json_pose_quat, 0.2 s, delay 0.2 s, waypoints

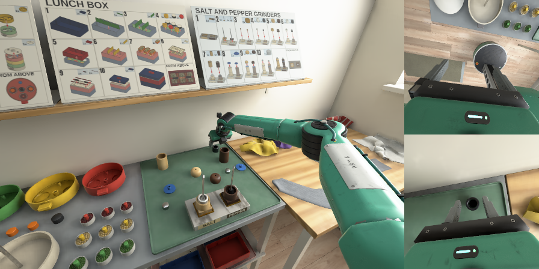R 834 -395 55, 50 0 -87, 0 -100 0, 52. L 335 383 336, 0 0 -100, 0 -100 0, 110. Base. Head -22 30. Camera 139 -33 567, 80 -32 -50, -37 -93 0
{"right": {"position": [0.834, -0.395, 0.055], "rotation": [0.002, 0.967, 0.000, 0.256], "gripper": 0.052}, "left": {"position": [0.335, 0.383, 0.336], "rotation": [0.001, 1.000, 0.001, -0.001], "gripper": 0.110}, "base": [0.000, 0.000, 0.000], "head": [-0.382, 0.524]}

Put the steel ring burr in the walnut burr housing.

{"right": {"position": [0.834, -0.394, 0.041]}, "left": {"position": [0.335, 0.383, 0.335], "rotation": [-0.001, 1.000, 0.001, -0.001]}, "base": [0.000, 0.000, -0.001], "head": [-0.379, 0.541]}
